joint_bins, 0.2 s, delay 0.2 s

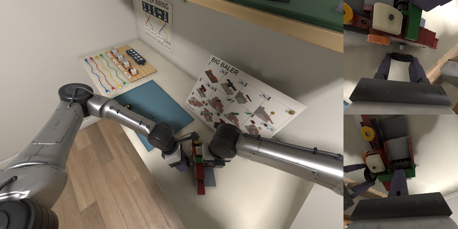R joints 103 15 -114 109 97 -66 57, 435 -2 88, 0 0 -100, 55 -84 0, 0. L joints 76 50 -98 129 77 -46 28, 375 86 48, 1 -58 -81, -79 -51 35, 44. Torso joints 417. Base. Head 34 54. Camera 222 40 597, 49 33 -81, 55 -83 0

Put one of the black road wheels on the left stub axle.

128 128 128 128 128 128 128 0 127 126 128 127 126 128 130 93 128 128 128 128 128 128
